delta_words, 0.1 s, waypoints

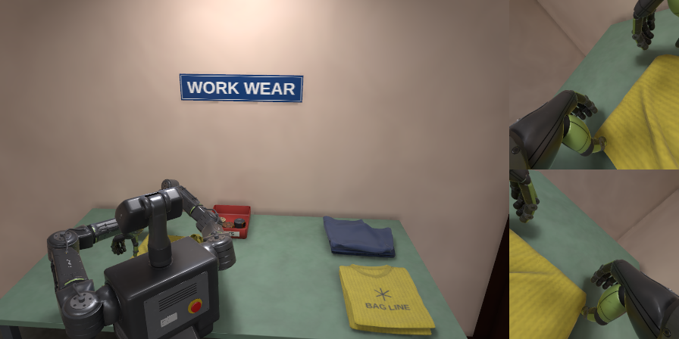R -492 907 1537, -1 100 0, -100 -1 1, 48, tips 15 15 125, 21 78 125, 4 78 126, -13 79 122, -27 81 109. L -524 906 1312, -1 100 0, 89 1 -45, 48, tips 15 -15 124, 21 -78 125, 4 -79 125, -13 -79 122, -27 -81 109. Base. Camera 994, 0 37 93, 100 0 0

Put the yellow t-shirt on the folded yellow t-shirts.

R left 1 up 1 near 1 tipright 1t500499500i500501500m500500500r500499500l500500500 L left 2 near 1 tipaway 0 open 1t500501500i500500500m500500501r500500500l500500501 B496492515
